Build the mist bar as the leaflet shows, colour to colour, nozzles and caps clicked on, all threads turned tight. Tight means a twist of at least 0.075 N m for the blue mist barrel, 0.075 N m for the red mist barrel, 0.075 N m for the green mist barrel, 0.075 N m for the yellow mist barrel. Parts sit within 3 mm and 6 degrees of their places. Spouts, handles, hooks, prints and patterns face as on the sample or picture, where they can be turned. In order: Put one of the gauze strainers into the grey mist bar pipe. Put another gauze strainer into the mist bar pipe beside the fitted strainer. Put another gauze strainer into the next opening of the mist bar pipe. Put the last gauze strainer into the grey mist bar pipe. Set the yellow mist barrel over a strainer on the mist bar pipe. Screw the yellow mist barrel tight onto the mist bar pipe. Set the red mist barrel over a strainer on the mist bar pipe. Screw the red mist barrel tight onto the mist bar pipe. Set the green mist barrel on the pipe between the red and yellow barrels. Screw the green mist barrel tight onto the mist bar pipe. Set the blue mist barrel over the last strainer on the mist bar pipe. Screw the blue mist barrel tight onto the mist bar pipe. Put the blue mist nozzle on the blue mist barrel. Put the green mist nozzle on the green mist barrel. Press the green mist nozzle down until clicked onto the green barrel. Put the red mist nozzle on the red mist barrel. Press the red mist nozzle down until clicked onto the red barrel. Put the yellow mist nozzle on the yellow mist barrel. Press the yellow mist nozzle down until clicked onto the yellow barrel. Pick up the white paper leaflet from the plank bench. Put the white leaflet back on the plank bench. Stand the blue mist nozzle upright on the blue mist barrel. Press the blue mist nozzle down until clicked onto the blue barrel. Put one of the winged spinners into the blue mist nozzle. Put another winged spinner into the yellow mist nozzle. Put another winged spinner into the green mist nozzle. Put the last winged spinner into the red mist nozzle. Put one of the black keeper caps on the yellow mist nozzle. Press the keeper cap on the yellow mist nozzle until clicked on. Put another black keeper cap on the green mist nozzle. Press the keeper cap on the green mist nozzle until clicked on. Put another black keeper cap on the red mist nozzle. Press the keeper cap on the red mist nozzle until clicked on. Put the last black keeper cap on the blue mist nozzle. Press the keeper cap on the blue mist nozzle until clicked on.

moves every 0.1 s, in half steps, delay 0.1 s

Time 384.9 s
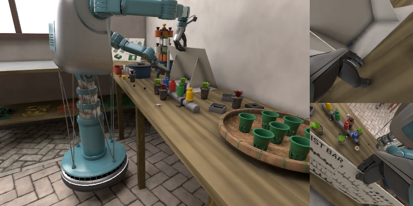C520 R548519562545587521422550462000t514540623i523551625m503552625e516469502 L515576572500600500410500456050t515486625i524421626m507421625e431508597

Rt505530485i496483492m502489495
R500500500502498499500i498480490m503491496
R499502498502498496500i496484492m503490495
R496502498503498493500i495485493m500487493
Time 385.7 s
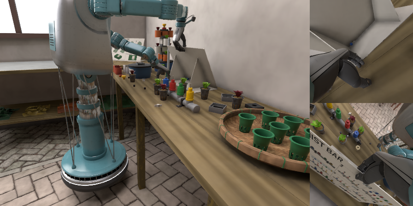C520 R547519562548584524425554463000t516539624i524551625m507551625e516469499 L515576572500600500410500456050t515486625i524421626m506421625e431508597

Rt502531484i495487493
R503498501i494489495m499486492 Lm500500501
R504498502498500501500 Lt500500501
R505500504498500504500i496484493
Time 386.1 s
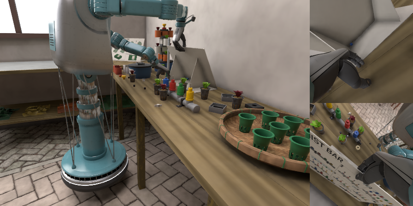C520 R547519562548584524424554463000t515540624i524551625m506552625e516469498 L515576572500600500410500456050t515486624i524421626m506420625e431508597

R507500503
Rt504530485i497481491 Lm501501500
R503500501500500500500i500478488
Ri499479489
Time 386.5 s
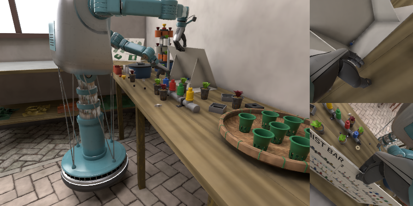C520 R548519562547585523423552462000t516539624i522551625m506551625e516469500 L515576572500600500410500456050t515486625i524421626m507420625e431508597

Rt502531485i497484492
hold
R501502502
hold
R497502499 Lm499501500
R493502497501500497500
